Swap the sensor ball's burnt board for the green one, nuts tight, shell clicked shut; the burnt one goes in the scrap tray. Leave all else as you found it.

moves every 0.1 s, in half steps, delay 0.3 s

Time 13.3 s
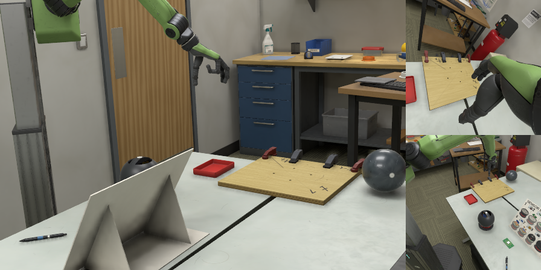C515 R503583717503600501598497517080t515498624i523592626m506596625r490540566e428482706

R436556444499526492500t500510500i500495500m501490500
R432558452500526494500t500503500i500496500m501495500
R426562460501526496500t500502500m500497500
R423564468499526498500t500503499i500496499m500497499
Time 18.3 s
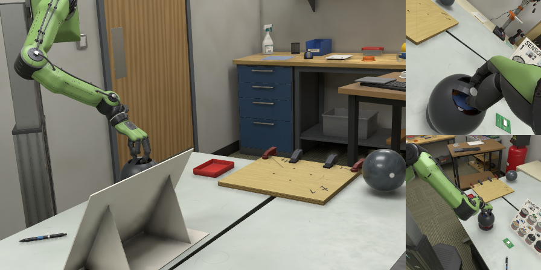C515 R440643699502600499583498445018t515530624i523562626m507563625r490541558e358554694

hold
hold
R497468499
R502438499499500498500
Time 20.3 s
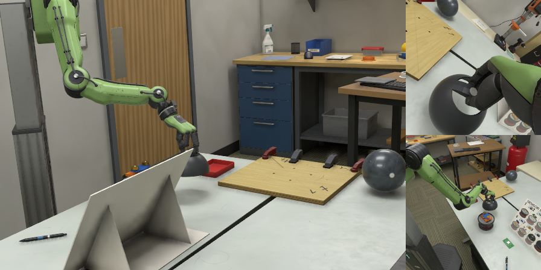C515 R482645707502600494582495443018t515530624i524562626m507563625r489542556e390578722

R505542485
R501532491502500499500t503528489i498484494m499487494r500501500
R500518494t501512497i499493498m499494498
Rt500499500i500501500m500501500r500499500
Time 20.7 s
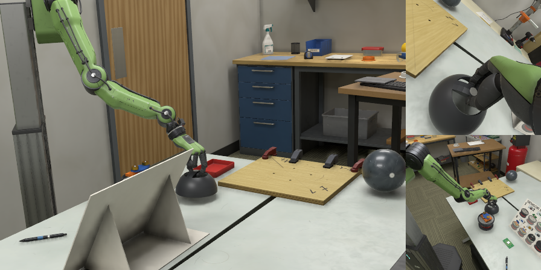C515 R488661703500600498581498442018t515530624i524562626m507563625r489542556e404577730

Rt500499500i499502500m500502500r500499500
Rt500498500i500503500m500503500
Rt500497500i500504500m500504500
Rt500491500i500511500m500510500r500499504
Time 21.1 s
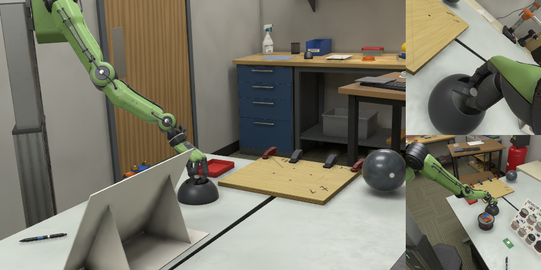C515 R488666702501600499582499442020t515528624i524563626m506563625r489543556e410575733

Rt500492500i500509500m500508500r500499505
Rt500495500r500500507
Rr501499506
Rr501499505
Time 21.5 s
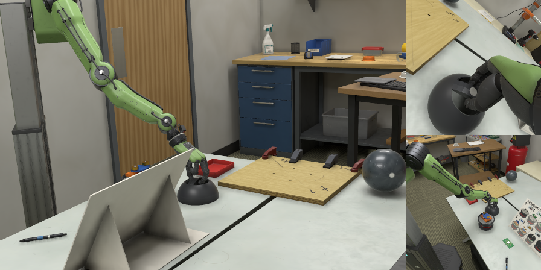C515 R488666702500600499581499442030t515524624i524569626m507569625r489542556e409575733

hold
hold
hold
R500478500497500503500
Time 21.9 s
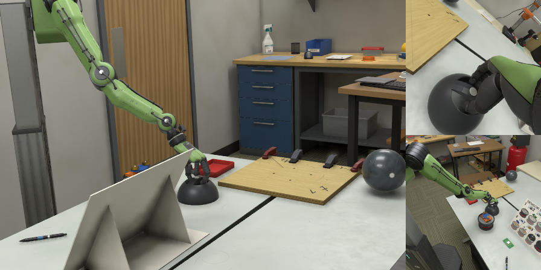C515 R488666702500600499581499442040t515519624i524575626m506574625r490540565e409575733

R496458501495504504500t500505500i500496500m500496500
R473452501500516500500t501508499i499495499m500496499
R446456502508530497500t500503500i500496500m500497500
R421460505513544493500t500509498i499494499m500496499
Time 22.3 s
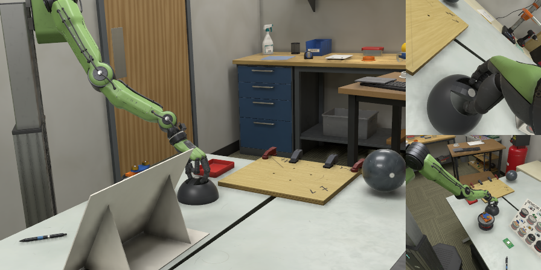C515 R488663702499600497581499442040t515519624i524575626m506574625r490540566e408576732

R408464505514554493500t501517496i499490498m499491498r500500497
R403466507512558498500t500498500i500501500m500501500r500500501
R403468509507560502500r500500501
R403468509501560508500
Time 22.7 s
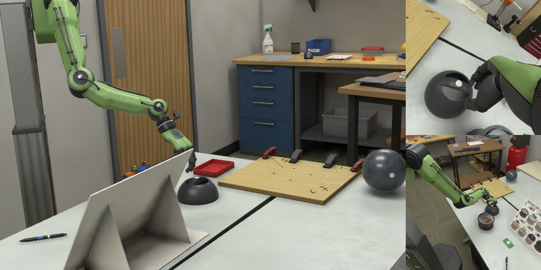C515 R475653703502600503564501423025t515528623i523567625m506569625r490540566e391578723

R407470507498558511500
R420472507495550510500
R436478506494538508500
R465488504496522506500
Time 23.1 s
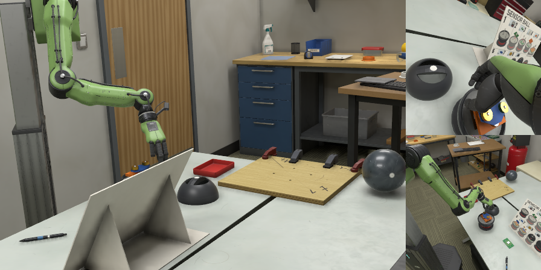C515 R455646704502600506526505404031t515524624i524570625m506571625r490540566e376577716

R488498502
hold
hold
R502500499500500500500
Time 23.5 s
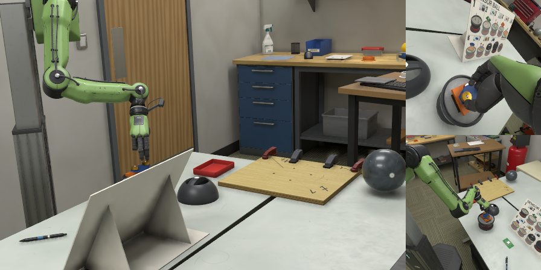C515 R444642705499600502503503400032t515523624i524570625m506571625r490540566e372576714

hold
R503500501
hold
hold
hold
